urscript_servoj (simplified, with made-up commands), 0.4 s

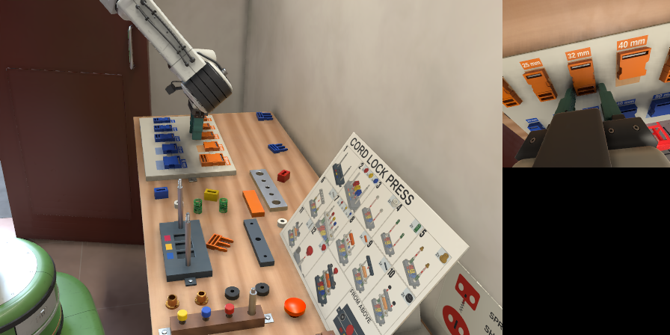R joints 59 53 -129 128 44 -92 98, 601 85 33, -11 -3 -99, -24 -97 6, 46. Torso joints 480. Base. Camera 54 -1234 681, 44 76 -47, 88 -47 6
servoj([1.0234, 0.9180, -2.2458, 2.2358, 0.7753, -1.5989, 1.7074])
rq_move(129)
set_torso([0.480])
set_base([0.000, 0.000, 0.0000])

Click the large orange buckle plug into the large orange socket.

servoj([1.0230, 0.9225, -2.2335, 2.2507, 0.7858, -1.6127, 1.7113])
set_base([0.000, 0.000, 0.0003])
